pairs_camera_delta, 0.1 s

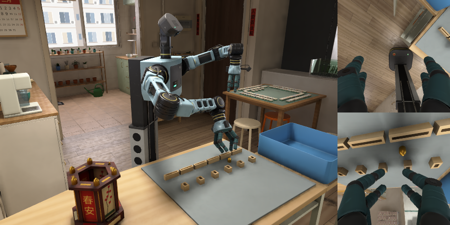R 278 167 1159, 23 94 -24, 92 -13 37, 32, tips 19 -24 131, 19 24 131, -19 24 131, -19 -24 131. L 384 -148 1471, 1 95 32, -37 30 -88, 112, tips 19 66 131, 19 -66 131, -19 -66 131, -19 66 131. Base. Camera 620, -1 -95 -32

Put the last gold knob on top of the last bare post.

R: position x=+21 y=+16 z=+15 rotation rx=-0.1 ry=-5.5 rz=-2.5 thumb thumb_x=+0 thumb_y=+0 thumb_z=+0 index index_x=+0 index_y=+0 index_z=+0 middle middle_x=+0 middle_y=+0 middle_z=+0 ring ring_x=+0 ring_y=+0 ring_z=-1 | L: position x=+0 y=+0 z=+0 rotation rx=+0.0 ry=+0.0 rz=+0.1 | base forward=+0 left=+0 turn_left=+0.0
